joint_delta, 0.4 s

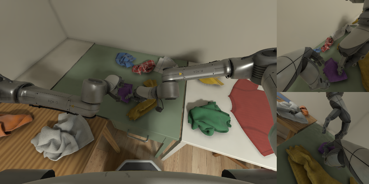R joints 70 47 -92 109 -141 21 -139, 500 5 791, 10 22 -97, 42 88 24, 0, tips 27 86 102, 31 119 131, 5 43 70, -11 41 64. L joints 57 56 -91 136 6 -75 94, 523 107 869, 18 -5 -98, -95 26 -18, 56, tips 13 -15 134, 25 -87 136, 7 -87 136, -12 -87 131. Torso joints 700. Base. Head 0 53. Camera 129 0 1390, 59 0 -80, 0 -100 0

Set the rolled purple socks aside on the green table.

R501500500500501500500500t500500501i500500500m500500499r500500500 L477496487497433493519500t500500500m500500500r500501500 B500500500 E500500
